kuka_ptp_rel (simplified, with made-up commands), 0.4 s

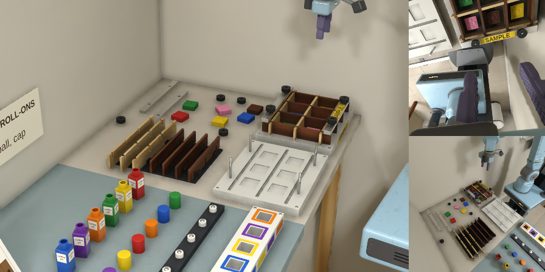R joints 16 7 -2 109 -21 76 -45, 437 -114 287, 0 1 -100, 10 -99 -1, 45. Torso joints 455. Camera -123 1366 855, 45 -75 -48, -86 -52 1

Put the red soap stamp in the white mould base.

PTP_REL {A1 -4.12, A2 10.77, A3 1.49, A4 -5.67, A5 2.02, A6 -6.59, A7 9.89}
